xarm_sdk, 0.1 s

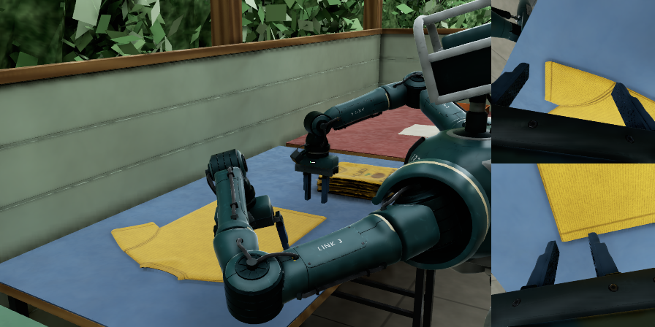R 468 -221 849, 1 0 -100, 100 0 1, 40. L 389 210 868, -13 -29 -95, 86 45 -25, 110. Base. Camera -165 1082 1354, 53 -80 -27, -84 -55 -2
right.set_servo_cartesian([468.0, -221.4, 848.6, 179.7, -0.2, 89.8])
right.set_gripper_position(310)
left.set_servo_cartesian([389.4, 209.7, 868.2, -165.2, 10.9, 120.6])
left.set_gripper_position(850)
base.move(0.0, 0.0, 0.0)

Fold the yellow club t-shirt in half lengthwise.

right.set_servo_cartesian([467.8, -221.5, 848.6, 179.7, -0.3, 89.8])
left.set_servo_cartesian([387.3, 174.5, 873.4, -170.1, 9.4, 109.4])
